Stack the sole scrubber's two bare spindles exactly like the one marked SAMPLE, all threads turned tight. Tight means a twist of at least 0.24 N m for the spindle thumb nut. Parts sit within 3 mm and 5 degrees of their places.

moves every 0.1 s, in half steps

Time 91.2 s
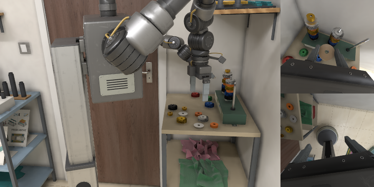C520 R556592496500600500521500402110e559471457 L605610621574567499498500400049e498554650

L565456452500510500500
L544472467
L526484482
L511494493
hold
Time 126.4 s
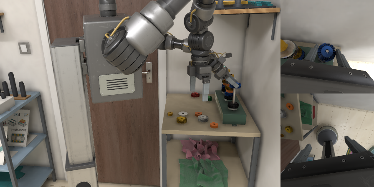C520 R556592496500600500521500402110e559471457 L625614581572567483477500403057e526558632

L500582500
L498594499
L500592500
L500574500
L501550498500500500511
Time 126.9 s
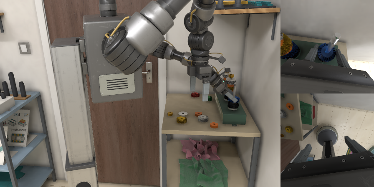C520 R556592496500600500521500402110e559471457 L625633581572567483477500403057e524569628

L498524499
hold
hold
L497498501
L483492504
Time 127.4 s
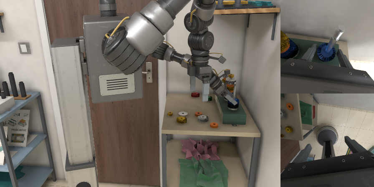C520 R556592496500600500521500402110e559471457 L625635581572567483476500403068e524570627

L463484508
L436474512
L412466512500502500485
L395462506500504500500
L390464493500508500500
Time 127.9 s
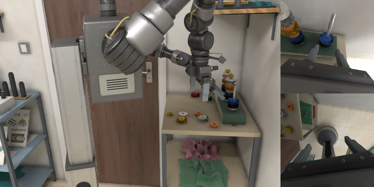C520 R556592496500600500521500402110e559471457 L607628583572567482475501403053e513567638

L398476464500508500500e452486537
L415494436500510500500
L451526415499510502500
L482556412499510502500
L506578427499510502500
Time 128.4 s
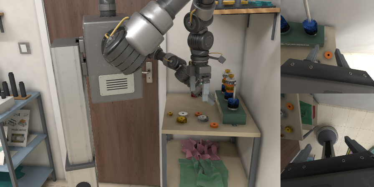C520 R556592496500600500521500402110e559471457 L593633567570567476468500405053e509570639

L510580450500508500500
L510566474
L503548486
L500530496
L499516497
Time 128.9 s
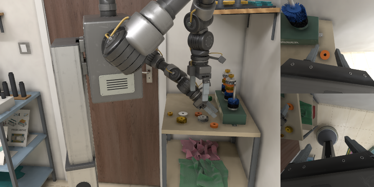C520 R556592496500600500521500402110e559471457 L594646562570567474465500406053e511580632

L500506500
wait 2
L500500500
hold
L501508498
L503526499
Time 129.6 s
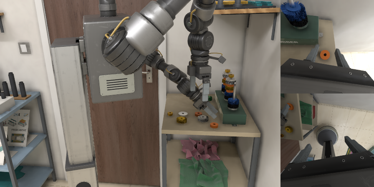C520 R556592496500600500521500402110e559471457 L595646562570567474465500406053e511581631

L503546499
L503562499
L501560498
L498548499
L498528499
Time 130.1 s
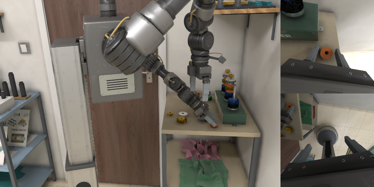C520 R556592496500600500521500402110e559471457 L595658562570567474465500406053e510587627

hold
hold
hold
L500500500498500499478
hold
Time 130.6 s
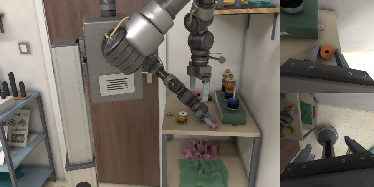C520 R556592496500600500521500402110e559471457 L595660562570567474465500406045e510588627

hold
hold
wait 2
L500490500
L500472500
L503446503
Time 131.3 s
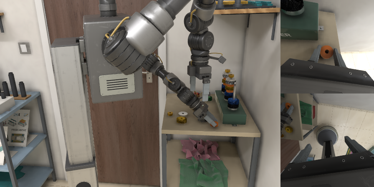C520 R556592496500600500521500402110e559471457 L595657562570567474465500406040e510587627

L505422508e510452529
L509404516502496501500
L512394524502494501500
L517392530500492500500
L520392537500494500500
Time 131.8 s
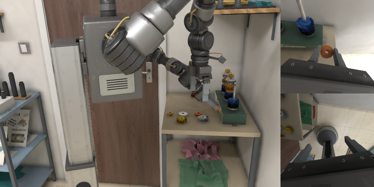C520 R556592496500600500521500402110e559471457 L598634567571567477469500405040e512574635

L524396543500492500500
L529398547500492500500
L533404549499492502500
L538406553499494502500
L541420550500494500500
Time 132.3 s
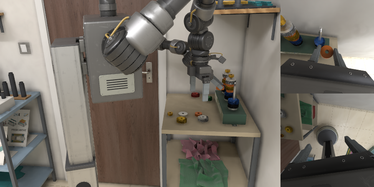C520 R556592496500600500521500402110e559471457 L605611578572567481474500403040e514559640

L541436545
L533458532500498500500
L525474520
L512490509
L506496502
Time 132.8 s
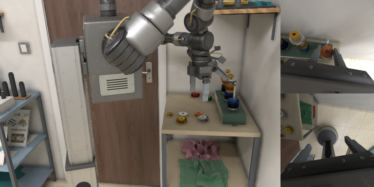C520 R556592496500600500521500402110e559471457 L611603584572567482476500403040e516553641

hold
hold
hold
L517494496
L536490490
L555488484e544488469
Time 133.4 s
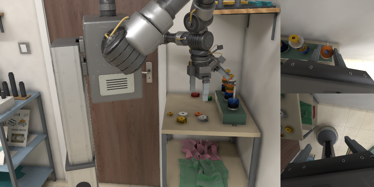C520 R556592496500600500521500402110e559471457 L616602583572567482476500403040e518553639

L560496482
L552512485
L535526492
L516530497
L504526500
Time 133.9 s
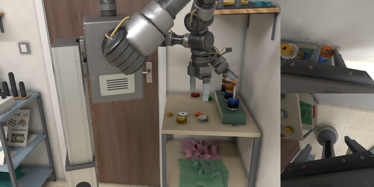C520 R556592496500600500521500402110e559471457 L625606581572567482476500403040e526554633

L500530500
L500538500
L501550498
L500562500
L500578500
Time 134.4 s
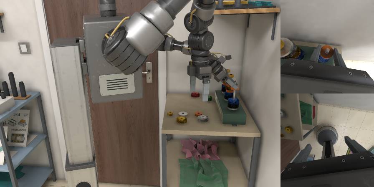C520 R556592496500600500521500402110e559471457 L625617581572567482476500403040e525559631

L499586502
L498574499
L498552499500500500512
L501526498
hold
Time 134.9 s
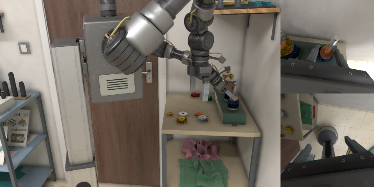C520 R556592496500600500521500402110e559471457 L625631581572567482476500403052e524568628

hold
L496498500
L480496503
L459494506
L429496508500502500500
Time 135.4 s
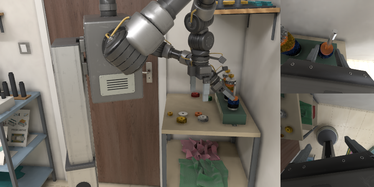C520 R556592496500600500521500402110e559471457 L620630581572567482476500403052e522567631

L407498510500506500517
L387504505500512500500
L382508501500518500500e421490556
L380514496500522500500
L382516494500522500500
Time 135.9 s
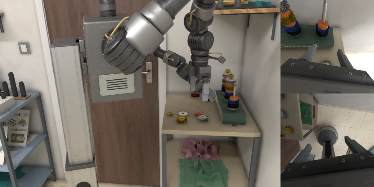C520 R556592496500600500521500402110e559471457 L594631582569567474464500407069e505566643

L381522492500522500500
L382524490500520500500
L382530490500520500500
L385532489500520500500
L397536489498520499500
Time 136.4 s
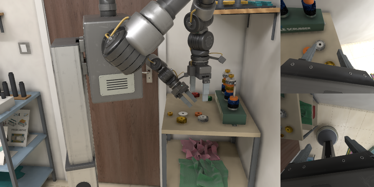C520 R556592496500600500521500402110e559471457 L566638580564567463449501414069e485566651

L414538491498518499500
L438538494
L459532495
L480522497e496506499
L490514498
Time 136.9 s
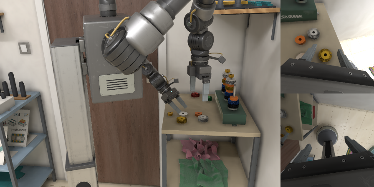C520 R556592496500600500521500402110e559471457 L554645579562567458444500417069e477568652

hold
hold
hold
L499516497
L499536497
L499558497
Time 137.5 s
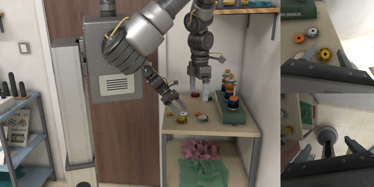C520 R556592496500600500521500402110e559472457 L553649578562567458444500417069e477570651

L503564499
L501556498
L500538500
L500518500
hold
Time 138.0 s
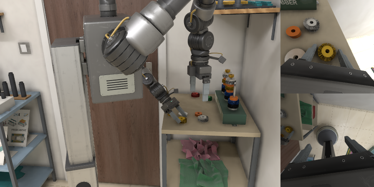C520 R556592496500600500521500402110e559471457 L554660578562567458444500417069e479577648

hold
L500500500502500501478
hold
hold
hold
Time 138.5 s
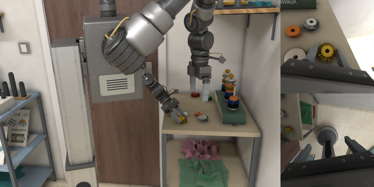C520 R556592496500600500521500402110e559472457 L554660578562567459444501417057e479577648

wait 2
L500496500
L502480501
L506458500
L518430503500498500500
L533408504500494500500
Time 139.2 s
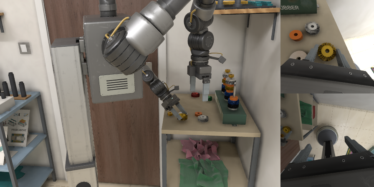C520 R556592496500600500521500402110e559472457 L555653578562567459444501417057e479573650

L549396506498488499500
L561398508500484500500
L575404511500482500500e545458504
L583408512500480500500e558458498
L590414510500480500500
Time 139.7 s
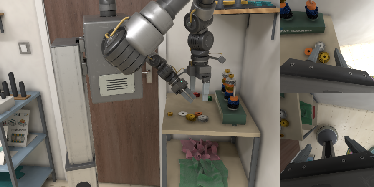C520 R556592496500600500521500402110e559471457 L570630581567567467455500411047e486563652

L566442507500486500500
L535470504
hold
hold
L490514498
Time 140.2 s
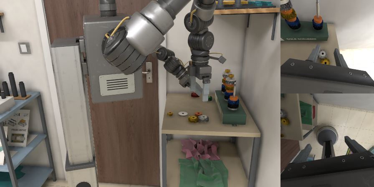C520 R556592496500600500521500402110e559471457 L579622582569567471461500408047e492560651

L484534496500502500500
L473560492
L467576492500504500522
L467584492500504500500
L474576495500504500500
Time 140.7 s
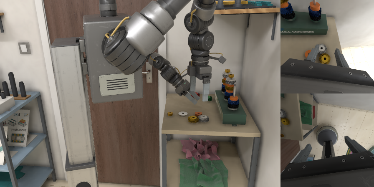C520 R556592496500600500521500402110e559471457 L573636580568567470459500409059e488567650

L484560496
L491542496500502500500
L496524499
L498514499
hold
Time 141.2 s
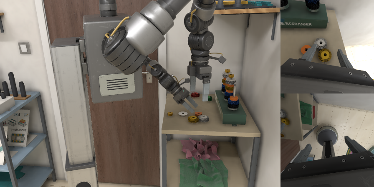C520 R556592496500600500521500402110e559471457 L571645580567567469458500409069e487572648

hold
hold
hold
L500516500
L501536498
L499558497
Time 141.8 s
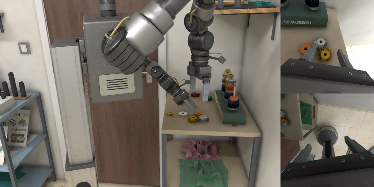C520 R556592496500600500521500402110e559471457 L571647580567567469458500409069e487574647

L501566498e510532480
L500556500
L500538500
L500518500
hold
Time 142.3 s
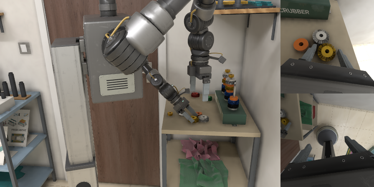C520 R556592496500600500521500402110e559471457 L571660579567567468457500409069e489580643

hold
L498500499500500500478
hold
hold
hold
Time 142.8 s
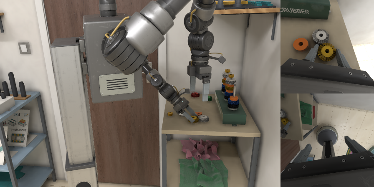C520 R556592496500600500521500402110e559471457 L571660579567567468458500409057e488580643

L500500500
hold
L500496500
L500480500
L500456500
L502424501500498500500
L504398501
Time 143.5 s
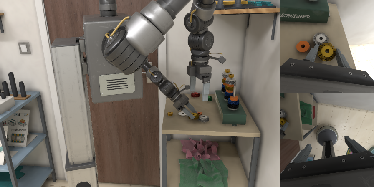C520 R556592496500600500521500402110e559471457 L571653579567567469458500409056e488576646

L505382504500494500500
L507378505500492500500
L513378505500490500500
L519378507500490500500e521430518
L530380511500488500500e534428513
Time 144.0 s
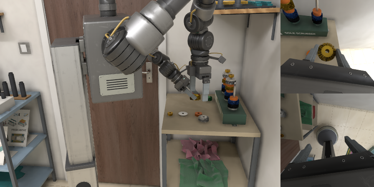C520 R556592496500600500521500402110e559471457 L573624581570567473464500407056e489562652

L544386512500488500500e545432504
L569404515500488500500e560440493
L592426515500490500500e572452480
L610456514499490502500e577476471
L618478510500490500500e579494461
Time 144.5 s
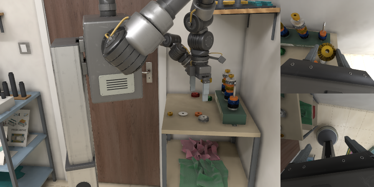C520 R556591496500600500521500402110e559471457 L590603584572567479472500404056e502549650

L609492505500492500500e572500461
L591498502
L562498500
L535500498
L513500499
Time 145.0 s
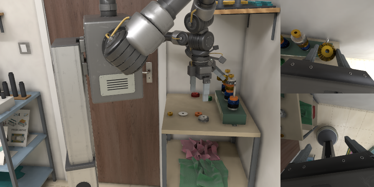C520 R556592496500600500521500402110e559471457 L609602585572567482476500403056e515549642

hold
hold
hold
L517496496
L536490490
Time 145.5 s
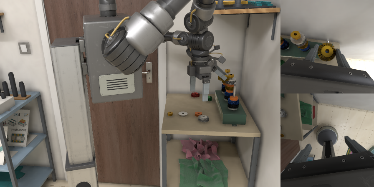C520 R556592496500600500521500402110e559471457 L612602585572567482476500403056e516549642

L555488484
L559492484
L557506485
L547520488
L529528492
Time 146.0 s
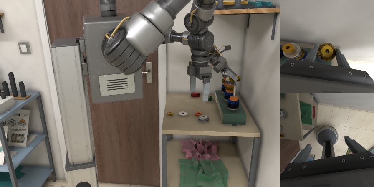C520 R556592495500600500521500402110e559471457 L624603581572567482476500403056e525550634

L512528496
L503528499
L497532501
L497540501
L500548500
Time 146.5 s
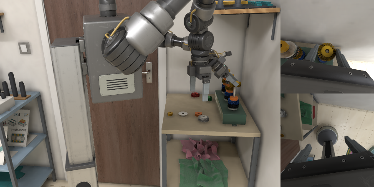C520 R556592496500600500521500402110e559471457 L625611581572567482476500403056e526554632

L500566500
L500576500
L500568500
L500550500500498500512
L500524500
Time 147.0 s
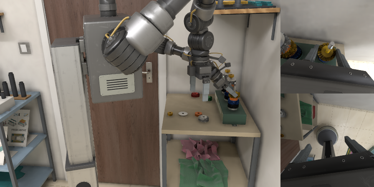C520 R556592496500600500521500402110e559471457 L625626581572567482476500403056e525563630

hold
hold
L498498499
L483494504
L462488509
